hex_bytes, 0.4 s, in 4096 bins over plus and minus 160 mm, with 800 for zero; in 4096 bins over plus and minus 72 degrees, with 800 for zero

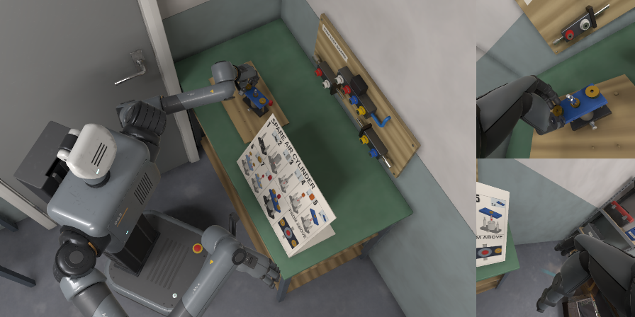R 3 1449 291, 0 100 0, 91 0 -41, 96, tips 17 -13 122, 29 106 124, 6 107 125, -18 107 121. L -23 1634 1032, 0 100 0, -70 0 -72, 25, tips 18 -27 123, 26 -69 124, 6 -69 125, -13 -41 59. Camera 1745, -3 91 40, 100 4 0

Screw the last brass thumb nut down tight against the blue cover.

8008008008008008000008008008008008008008008008008008008008147F08117FE80230BC477F17CE8008038288008008377FE80280C84E
